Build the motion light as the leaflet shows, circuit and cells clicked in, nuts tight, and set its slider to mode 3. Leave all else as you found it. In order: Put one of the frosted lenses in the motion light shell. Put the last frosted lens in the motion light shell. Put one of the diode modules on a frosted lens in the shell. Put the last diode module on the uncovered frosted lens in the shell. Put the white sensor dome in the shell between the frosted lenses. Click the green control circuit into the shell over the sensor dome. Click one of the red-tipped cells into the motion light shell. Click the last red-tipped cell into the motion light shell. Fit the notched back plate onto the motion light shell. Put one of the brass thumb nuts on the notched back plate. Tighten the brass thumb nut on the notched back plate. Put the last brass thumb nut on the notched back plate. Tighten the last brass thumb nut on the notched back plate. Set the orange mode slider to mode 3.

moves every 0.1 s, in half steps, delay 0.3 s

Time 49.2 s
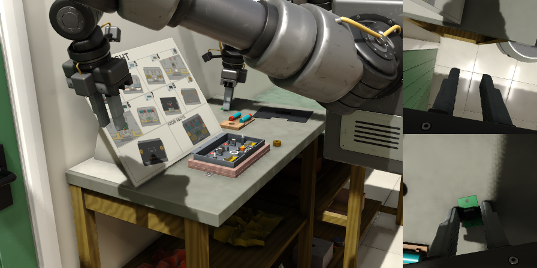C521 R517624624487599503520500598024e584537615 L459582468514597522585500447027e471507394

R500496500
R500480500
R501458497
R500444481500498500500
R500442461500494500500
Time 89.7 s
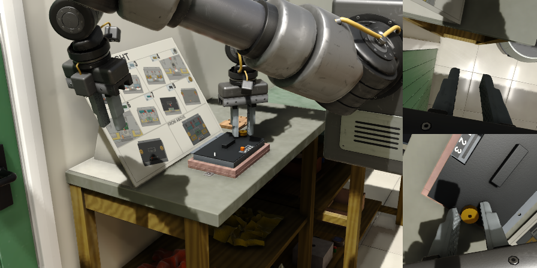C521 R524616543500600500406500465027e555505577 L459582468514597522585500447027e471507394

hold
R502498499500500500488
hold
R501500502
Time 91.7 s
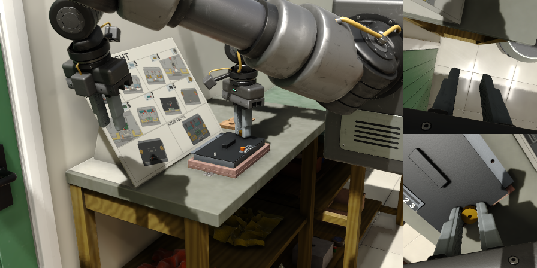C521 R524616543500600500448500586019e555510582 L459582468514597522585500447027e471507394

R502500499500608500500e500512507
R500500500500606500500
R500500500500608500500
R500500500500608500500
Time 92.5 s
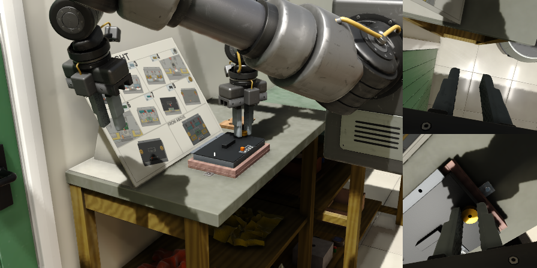C521 R524616543500600500589500545019e555516586 L459582468514597522585500447027e471507394

R500500500500608500500
R500500500500608500500e500512507
R500500500500606500500
R500500500500608500500e500510504
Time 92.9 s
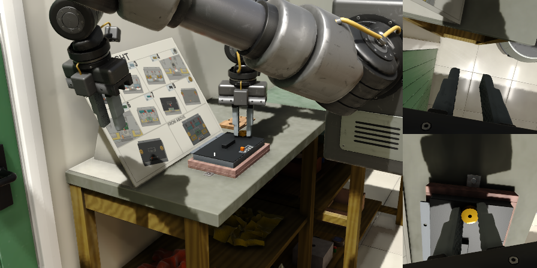C521 R524616543500600500598500479019e555519587 L459582468514597522585500447027e471507394

R500500500500608500500
R500500500500606500510
R500500500500572500508
R500500500500532500500
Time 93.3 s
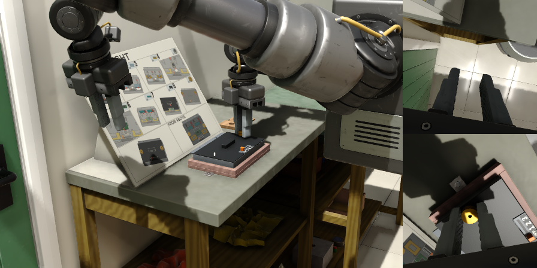C521 R524616543500600500547500412019e555522588 L459582468514597522585500447027e471507394

hold
R500500500500496500500
R500500500500462500500e501488497
R502500499500418500500
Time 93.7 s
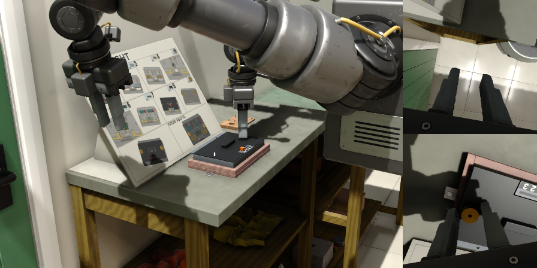C521 R523616543500600500496500400027e555524589 L459582468514597522585500447027e471507394

R502498499500392500500
R501500502500386500500e501484495
R501500502500386500500
R500500500500384500500
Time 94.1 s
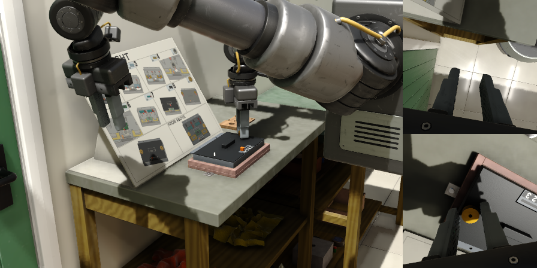C521 R523616543500600500524500403027e555522589 L459582468514597522585500447027e471507394

R500500500500386500500
R500500500500384500500e500482493
R500498500500386500500
R500498500500384500500
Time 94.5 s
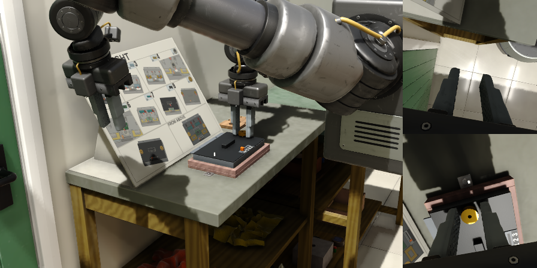C521 R524616543500600500588500452027e555520588 L459582468514597522585500447027e471507394

R502500499500384500500
R500500500500384500500e501482490
R500500500500386500500
R500500500500384500500
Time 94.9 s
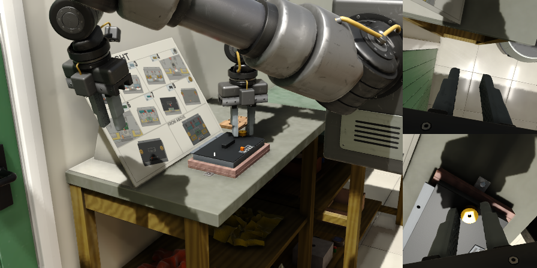C521 R524616543500600500595500532027e555517586 L459582468514597522585500447027e471507394

R502500499500386500500e500484493
R500498500500384500500
R500498500500384500500
R500500500500384500500e501484490
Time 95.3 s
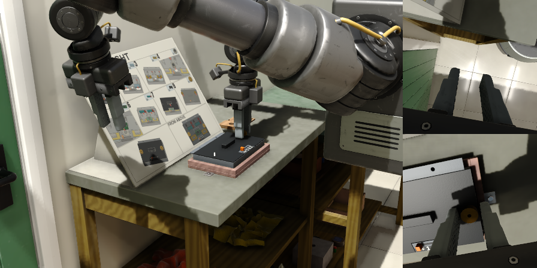C521 R524616543500600500540500592027e555514584 L459582468514597522585500447027e471507394

R500500500500384500500
R500500500500384500500
R502500499500384500500e501484490
R501500502500386500500
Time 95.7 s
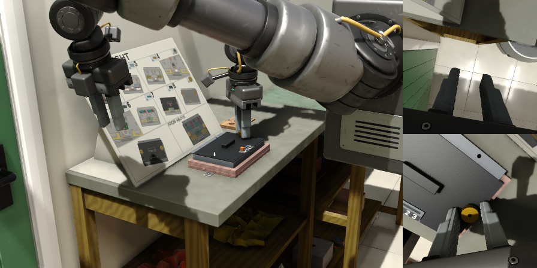C521 R524616543500600500460500591027e555510582 L459582468514597522585500447027e471507394

R501500502500384500500
R500500500500384500500e499484487
R500500500500384500500
R500498500500386500500
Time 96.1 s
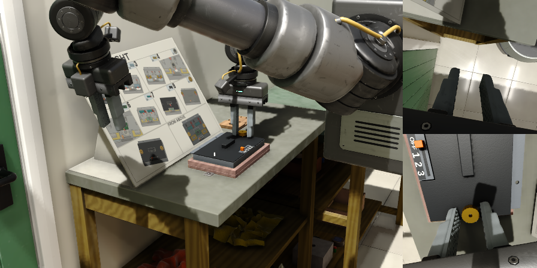C521 R524616543500600500405500532027e555507580 L459582468514597522585500447027e471507394

R500500500499386498500e501486486
R500500500499390498500
R500500500500422500500
R500498500501464502500
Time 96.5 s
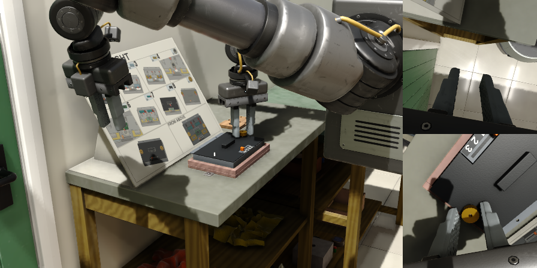C521 R524616543500600500413500451027e555504577 L459582468514597522585500447027e471507394

hold
hold
R502500499499502498488
hold
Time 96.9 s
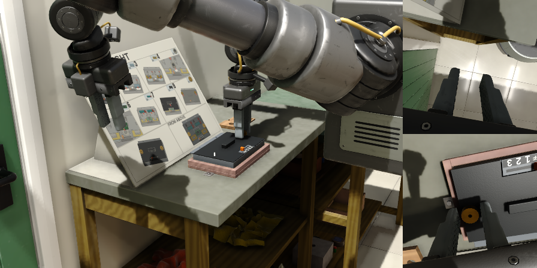C521 R523616543500600500452500412027e555502575 L459582468514597522585500447027e471507394

R500500500
hold
R500500500501502502500
R500500500500536500500
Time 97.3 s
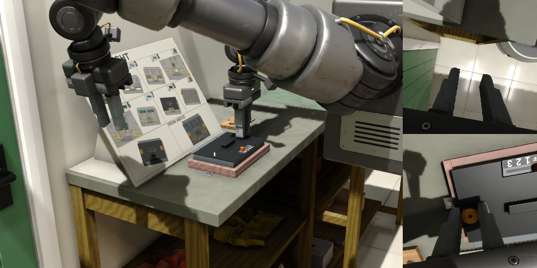C521 R524616543500600500452500412021e555502575 L459582468514597522585500447027e471507394

R500500500500582500495
R500500500500610500500e500512512
R501500502500614500500
R501500502500616500500
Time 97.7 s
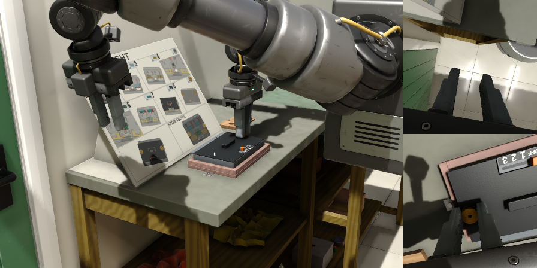C521 R524616542500600500437500422019e555503575 L459582468514597522585500447027e471507394

R500500500500614500500e500512512
R500500500500616500500
R500500500500614500500
R500500500500614500500
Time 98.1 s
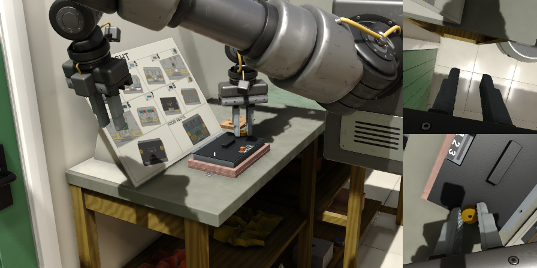C521 R524616543500600500400500494019e555506579 L459582468514597522585500447027e471507394

R500500500500616500500e501512509
R500500500500616500500
R502500499500616500500
R502500499500614500500
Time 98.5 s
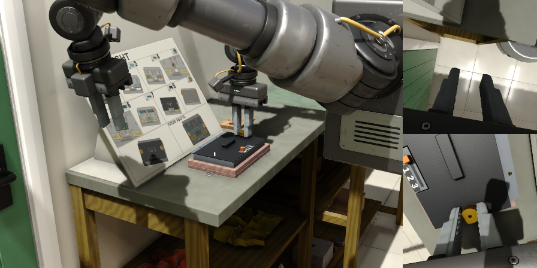C521 R523616543500600500421500561019e555509581 L459582468514597522585500447027e471507394

R500500500500616500500e500512507
R500500500500616500500
R500500500500614500500
R500500500500614500500
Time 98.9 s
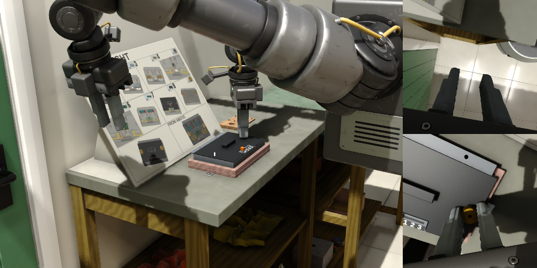C521 R524616543500600500502500600019e555512583 L459582468514597522585500447027e471507394

R500500500500614500500e500512507
R500500500500614500500
R500500500500614500500
R500500500500590500500e500506504
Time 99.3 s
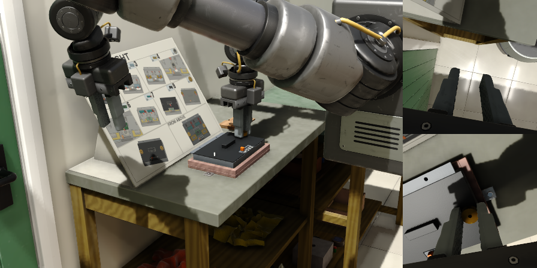C521 R524616543500600500575500566019e555515585 L459582468514597522585500447027e471507394

R500500500500562500500
R500500500500544500500
R500500500500538500500
R500500500500536500500
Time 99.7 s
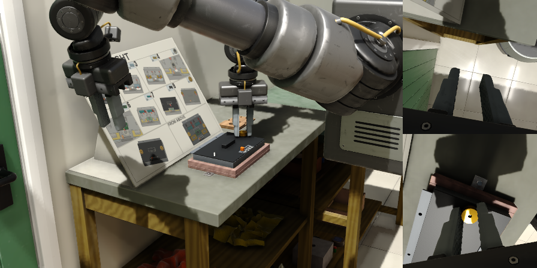C521 R524616543500600500600500501019e555518586 L459582468514597522585500447027e471507394

R500500500500538500500
R500500500500538500500
R500500500500538500500
R500500500500538500500
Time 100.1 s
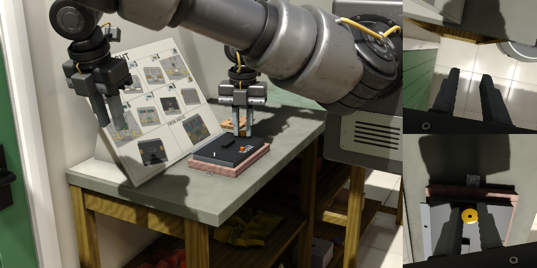C521 R524616543500600500596500473019e555519587 L459582468514597522585500447027e471507394

R500500500500538500500
R500500500500538500500
R500500500500538500500
R500500500500536500500e501498502
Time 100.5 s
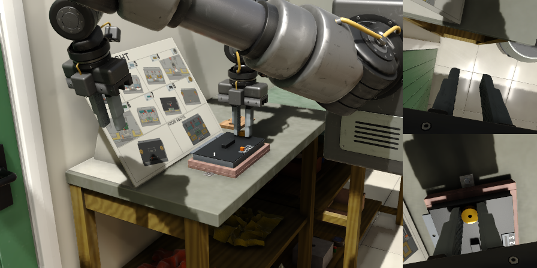C521 R524616543500600500585500448019e555520588 L459582468514597522585500447027e471507394

R500500500500536500500
R500500500500538500500
R500500500500538500500
R500500500500538500500
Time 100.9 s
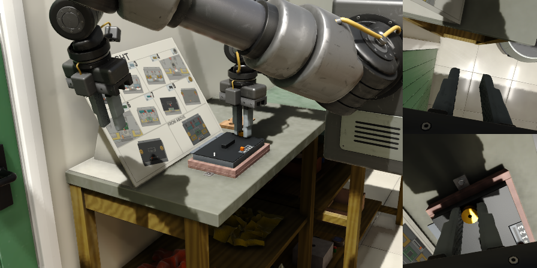C521 R524616543500600500568500427019e555521588 L459581468513597522585500447027e471507394

R500500500500540500500
R500500500500562500500
R500500500500588500510e500506504
R500500500500574500508
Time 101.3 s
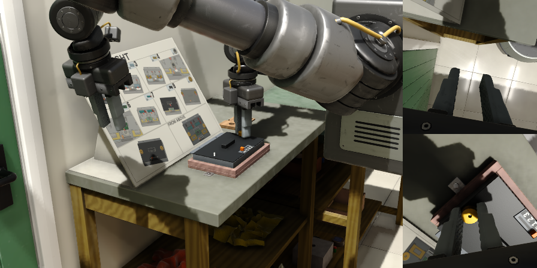C521 R524616543500600500545500411019e555522588 L459582468514597522585500447027e471507394

hold
hold
hold
R500498500500462500500
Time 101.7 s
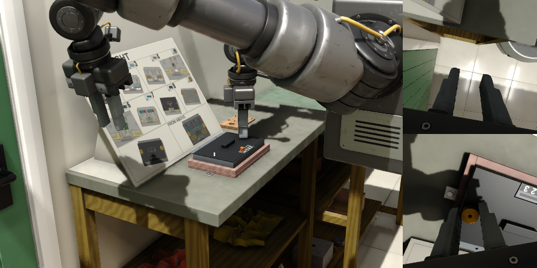C521 R524616543500600500498500400029e555523589 L459582468513597522585500447027e471507394

R500498500500418500500
R502500499500392500500
R502500499500384500500e501484495
R500500500500384500500
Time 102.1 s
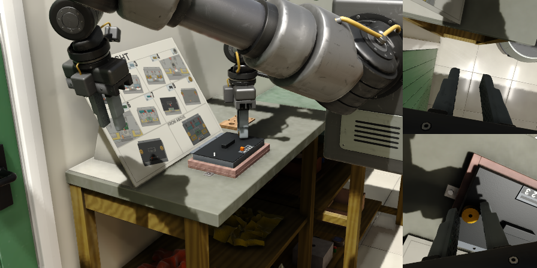C521 R523616543500600500515500401027e555523589 L459582468514597522585500447027e471507394

R500500500500386500500
R501500502500410500500e500484493
R501500502500440500500
R500498500500458500500
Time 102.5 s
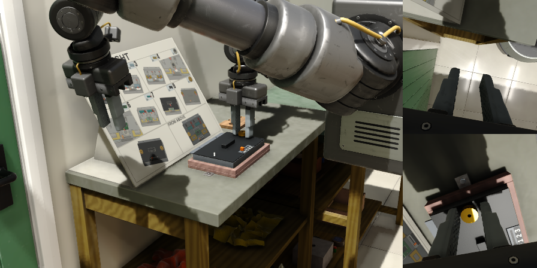C521 R523616542500600500583500444027e555521588 L459582468514597522585500447027e471507394

R500500500500462500500
R500500500500462500500
R500500500498462501500
R500498500498462501500
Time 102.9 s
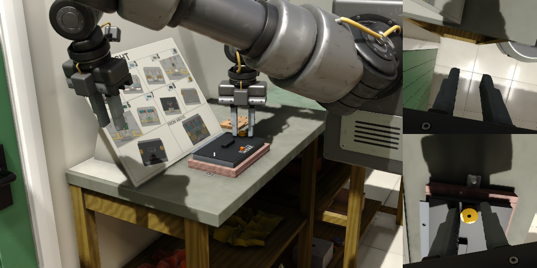C521 R524616543500600500599500485027e555518587 L459582468513597522585500447027e471507394

R500500500500462500500
R500500500500464500500
R500500500500462500500
R500500500500462500500
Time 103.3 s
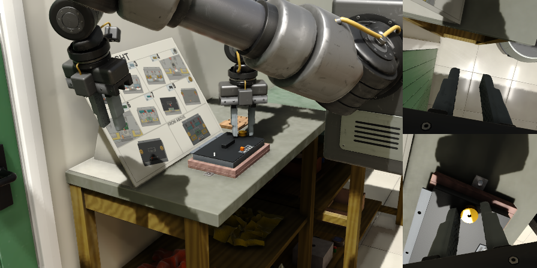C521 R524616543500600500599500513027e556518587 L459582468514597522585500447027e471507394

R502500499500460500500e500486493
R502500499500438500500
R500498500500410500500
R500500500500390500500
